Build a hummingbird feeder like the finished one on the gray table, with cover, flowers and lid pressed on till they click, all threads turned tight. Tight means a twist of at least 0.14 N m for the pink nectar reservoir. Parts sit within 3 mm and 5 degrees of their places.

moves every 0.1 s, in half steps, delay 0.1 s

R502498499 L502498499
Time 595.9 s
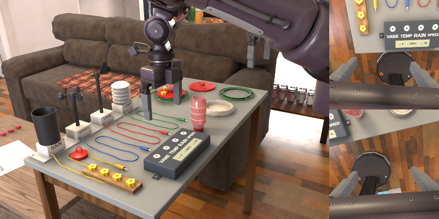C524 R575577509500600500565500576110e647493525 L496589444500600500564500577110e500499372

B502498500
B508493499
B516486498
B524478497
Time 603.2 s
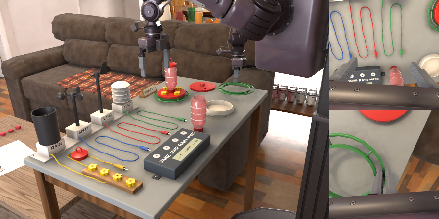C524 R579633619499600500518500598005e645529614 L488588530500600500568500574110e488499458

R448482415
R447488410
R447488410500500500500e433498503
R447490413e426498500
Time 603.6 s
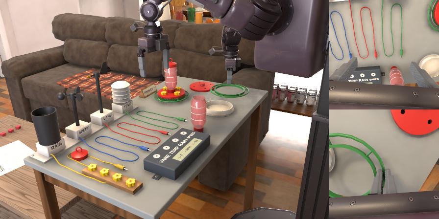C524 R568630600500600500518500598005e633529615 L488589530500600500568500574110e489499458

R448492415e420502494
R451500417e422510490
R457508430e430514488
R472518453e449514490
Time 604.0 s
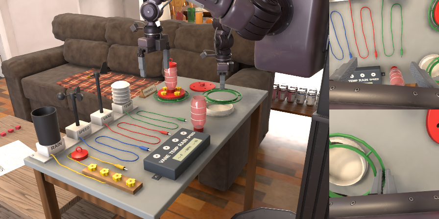C524 R557630583500600500518500598005e616530613 L488589530500600500568500574110e489500458

R488522477
R499516491
hold
hold
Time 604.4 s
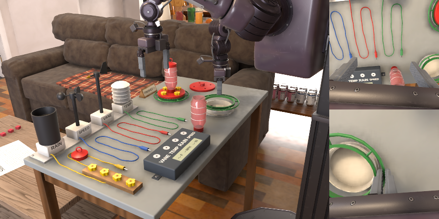C524 R555633580500600500518500598005e613532612 L488589530500600500568500574110e489500458

hold
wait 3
R503500501
hold
hold
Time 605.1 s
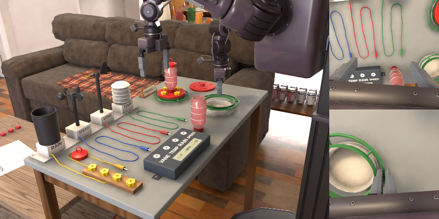C524 R555633580500600500518500598005e613532612 L488589530500600500568500574110e489500458

hold
R501508502
R501518502
R501522502
R502520499
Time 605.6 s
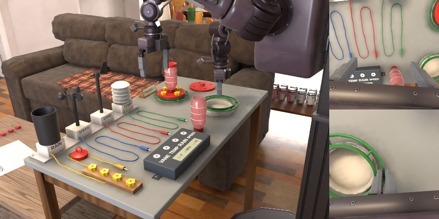C524 R555636581500600500518500598005e612534612 L488589530500600500568500574110e489500458

R502518499
R502516499
hold
hold
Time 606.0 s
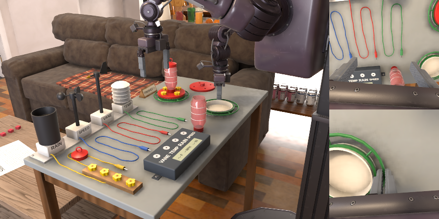C524 R555640581500600500518500598005e612536612 L488589530500600500568500574110e489500458

hold
R502498499500500500510
R502500499500500500505
hold
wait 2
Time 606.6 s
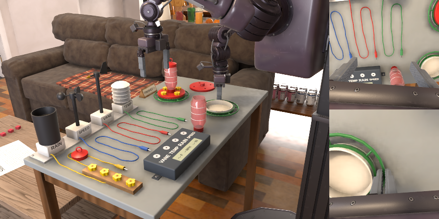C524 R555640581500600500518500598005e612536612 L488589530500600500568500574110e489500458

hold
R502498499
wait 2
R500474500
R500454507
R493454538
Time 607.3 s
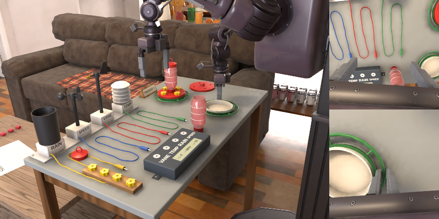C524 R555637581500600500518500598009e613533612 L487589530500600500568500574110e489500458

R483464570500500500531e512474504
R477476591e506480501
R477484598e500484500
R480488598
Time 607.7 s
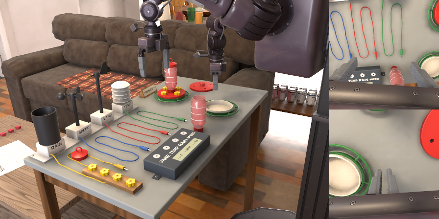C524 R551630597500600500518500598018e616529613 L488589530500600500568500574110e488499458

R477488598
R478490595
R478492595
R480504587
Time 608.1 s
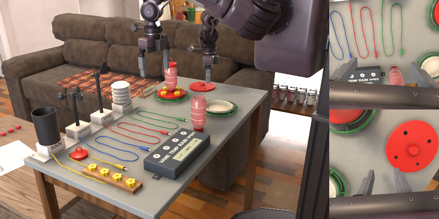C524 R546628619500600500517500598040e612528612 L488589530500600500568500574110e488499458

R483516573
R490526547
R496526519
R500516504
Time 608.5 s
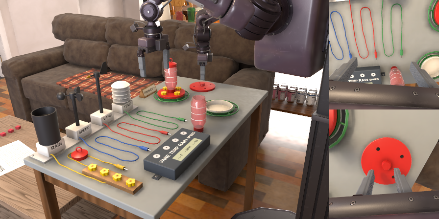C524 R542632633500600500517500598040e606532610 L487589530500600500568500574110e488499458

hold
hold
R502500496
hold
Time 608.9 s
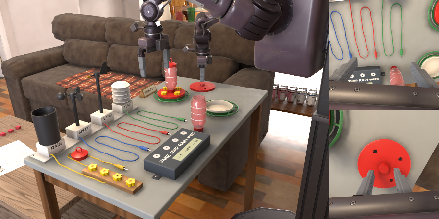C524 R542633633500600500517500598040e606532610 L488589530500600500568500574110e488499458

hold
R502498499
hold
R502500499
R502514499
R503530498
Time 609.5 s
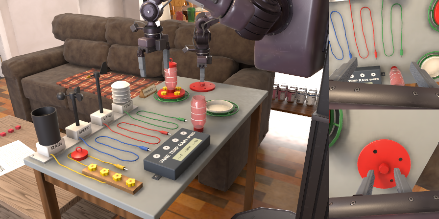C524 R542634633500600500517500598040e605533610 L488589530500600500568500574110e488499458

R503532498
R502524499e481510493
R502512499e484502494
Re492504495
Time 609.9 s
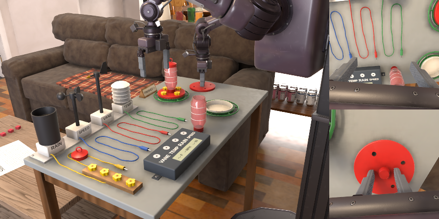C524 R542641633500600500517500598040e603535609 L488589530500600500568500574110e489499458

hold
R503498498500500500460
hold
R502498499
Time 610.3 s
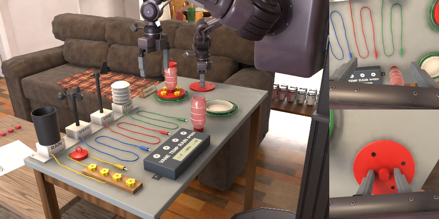C524 R542641633500600500517500598040e604535609 L488589530500600500568500574110e489499458

hold
hold
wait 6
R502498496
hold
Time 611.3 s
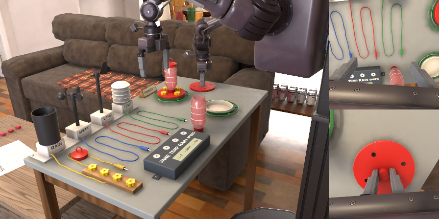C524 R542641633500600500517500598023e604535609 L488589530500600500568500574110e489499458

hold
hold
R503472498
R504446488
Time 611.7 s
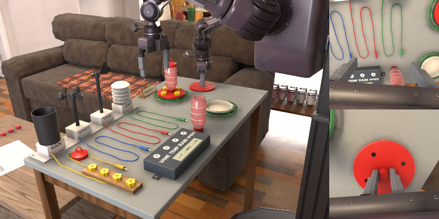C524 R542639633500600500517500598023e605534609 L487589530500600500568500574110e489499458

R507444455
R513458416
R516474395
R515486390e512490504
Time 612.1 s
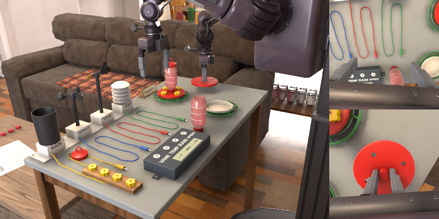C524 R544629617500600500517500598023e612529612 L488589530500600500568500574110e489499458

R515490390
R516490388
R517492387
R517490389
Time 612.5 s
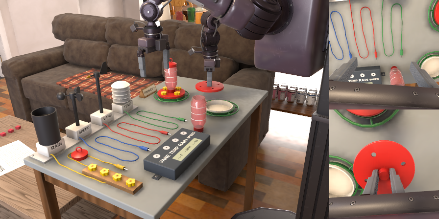C524 R547628593500600500518500598023e612529612 L488589530500600500568500574110e488499458

R517492389e470502491 Le500500504
R514494389
R514500396
R514510408
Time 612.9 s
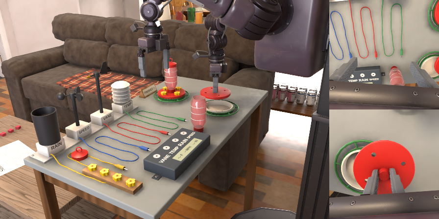C524 R551627569500600500517500598023e605530610 L488589530500600500568500574110e489499458

R511520436
R506524465
R504516488
R502506496
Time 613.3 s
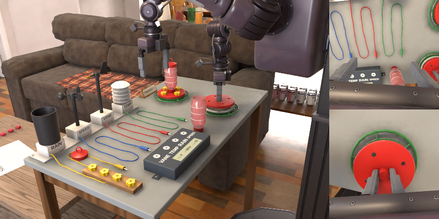C524 R552631560500600500517500598023e600534607 L487589530500600500568500574110e489499459

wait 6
R503498501
hold
R501498502
hold
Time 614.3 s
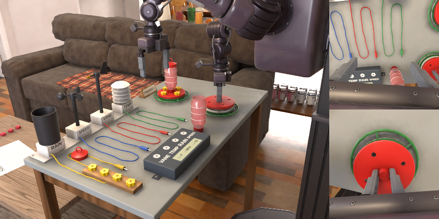C524 R552631560500600500517500598023e600534607 L487589530500600500568500574110e489499458

hold
hold
R502508499
R500516500
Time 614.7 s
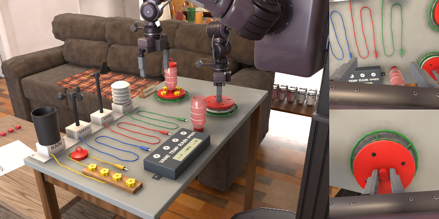C524 R552632560500600500518500598023e600535607 L487589530500600500568500574110e489499458

R500516500
R502512499
hold
hold
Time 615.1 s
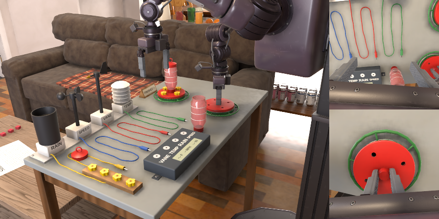C524 R551635560500600500517500598023e600537607 L487589530500600500568500574110e489499458

R502498499
hold
R502500499
R502508499e497500499
R502514499e497504499
R503522501e496510498
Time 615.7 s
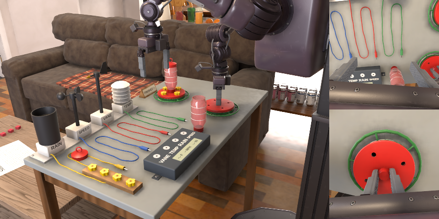C524 R551635560500600500517500598023e599536607 L488589530500600500568500574110e489499459

R503528501
R502528499
hold
R504516500
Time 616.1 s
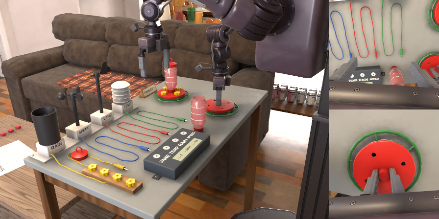C524 R551636560500600500517500598023e599536607 L488589530500600500568500574110e489499459

R504506500
R504498500
R502490499
R502488499
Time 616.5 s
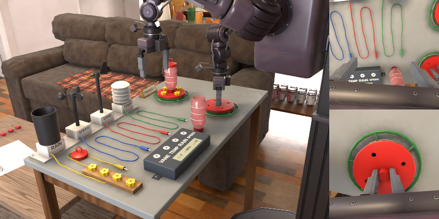C524 R551635561500600500517500598023e599536607 L487589530500600500568500574110e489499458

R503492498
hold
hold
R500502500
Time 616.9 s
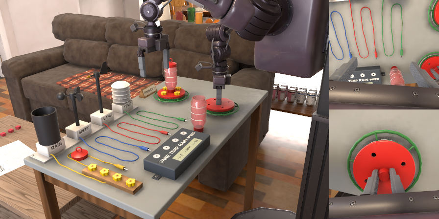C524 R551635560500600500517500598023e599536607 L487589530500600500568500574110e489499458

R500504500500500500515
R502502499
hold
hold
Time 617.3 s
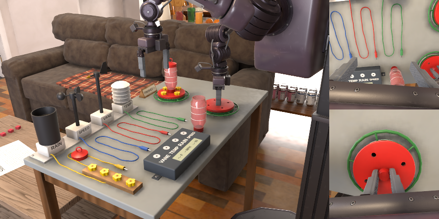C524 R551635560500600500517500598031e599536607 L487589530500600500568500574110e489499458

hold
R503500501
hold
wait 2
R504472500 L493508478500506500460
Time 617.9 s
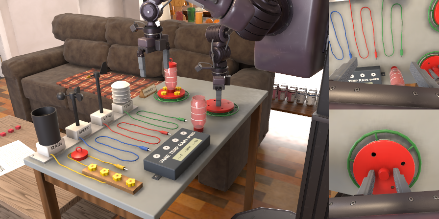C524 R551635560500600500517500598038e599536607 L487589530500600500568500574110e489499458

R509448506 L482516454500512500460
R531444533e548464524 L471526433500516500460
R557456559e582466531 L466532417500520500500
R571470573e604472533 L464534411500522500500
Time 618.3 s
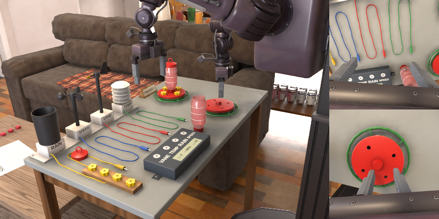C524 R558625567500600500517500598038e610529611 L481594516501600500576499565096e488504446

R577480579 L464534411501522502460
R578482581 L466534410499522503460
R578484581 L469536408498522501472
R577482579 L472536409498522501500
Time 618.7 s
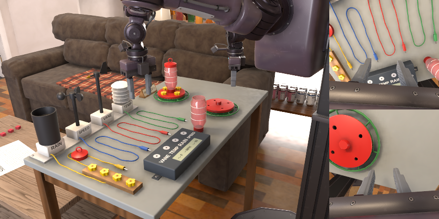C524 R574621585500600500517500598038e636527615 L473602497500600500586500551039e490512428

R576482577 L478536407500522500500
R573484577 L483536404500522500500e532574425
R566486569 L488536403498522501500e538578426
R550488551 L491536401498522501500
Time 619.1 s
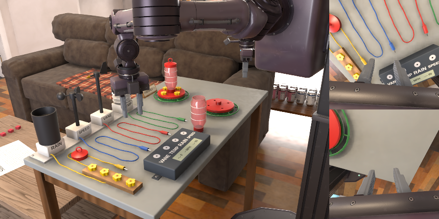C524 R590617601500600500517500598038e659527610 L469611476501600500593499536039e498527411

R532492534 L495536403501522502500
R516496518 L499536403500522500500e557536444
L506536401498522501500e557514452
L507538403498522501500e556496454
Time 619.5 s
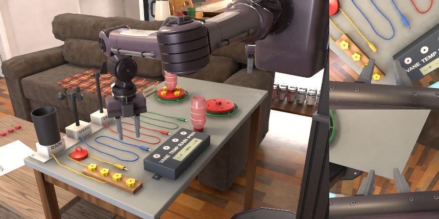C524 R594616606500600500517500598038e664527608 L469619455501600500598499520039e512535397

Re497498502 L509540406498522501500e552488462
L506544417500520500500e538478473
L506550435501516502500
L505546459498510501500
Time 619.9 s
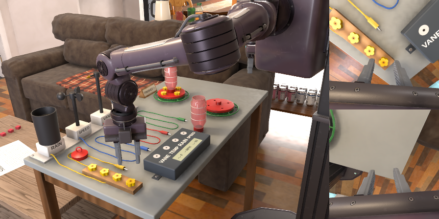C524 R594616606500600500517500598038e664527608 L470629436500600500600500505039e521532391

L504534481
L504518495500500500500
hold
L503498501
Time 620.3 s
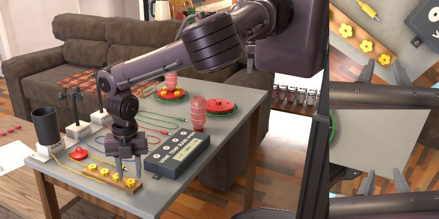C524 R594616606500600500517500598038e664527609 L470634434500600500600500504039e521531391

hold
hold
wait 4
L504496500
hold
